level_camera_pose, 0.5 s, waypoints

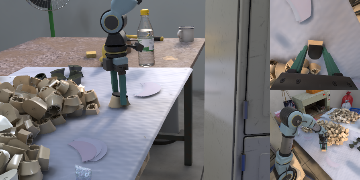R -68 400 1118, 1 100 0, 44 -1 -90, 48. Camera 423, -2 32 95, 100 5 0
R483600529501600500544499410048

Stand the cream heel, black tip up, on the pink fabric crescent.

R481591509501600500550500413038
